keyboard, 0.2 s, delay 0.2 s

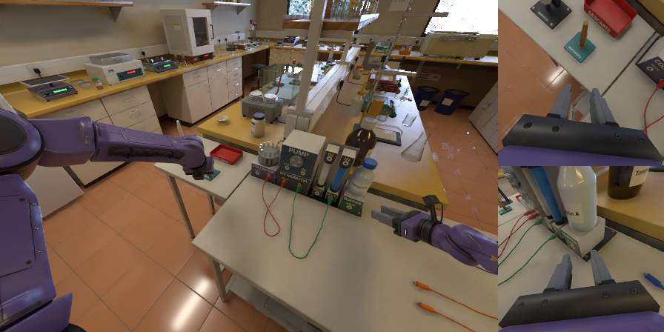R 454 530 387, -33 49 80, 92 0 38, 36. L -174 487 532, -2 88 48, 100 0 5, 36. Base. Camera 1422, 0 64 77, 100 0 0

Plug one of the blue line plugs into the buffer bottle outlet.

R> d32 f4 s9 q6
